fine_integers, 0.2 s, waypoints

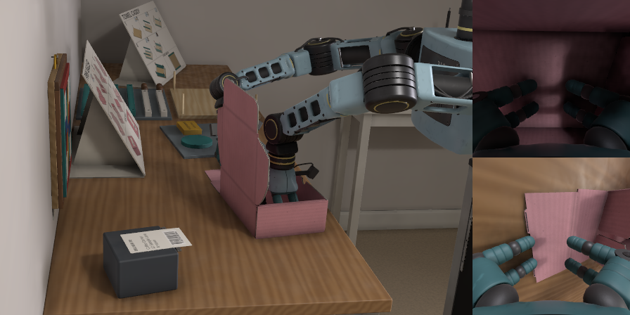R 524 -230 12, -9 47 -88, -16 86 48, 40, tips 19 -28 113, 19 27 112, -19 27 112, -19 -29 113. L 471 55 -4, 0 0 -100, -19 98 0, 35, tips 19 25 110, 19 -25 110, -19 -25 110, -19 25 110. Base. Camera 814 1455 661, -16 -93 -34, -99 15 6
52393,-22988,1229,2779,-29821,-7672,3969,1853,-2848,11264,1857,2740,11168,-1857,2733,11173,-1857,-2868,11276,47087,5463,-361,-2921,31274,20,3462,1856,2546,10971,1857,-2535,10961,-1857,-2538,10964,-1857,2544,10969,0,0,0

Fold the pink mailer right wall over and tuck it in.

52288,-22031,3405,2876,-29854,-7617,3854,1853,-2669,11143,1857,2746,11130,-1857,2724,11135,-1857,-2728,11133,47002,5529,-1229,-2901,31308,27,4043,1857,2888,11256,1857,-3132,11259,-1857,-3047,11252,-1857,2887,11254,-6,17,5
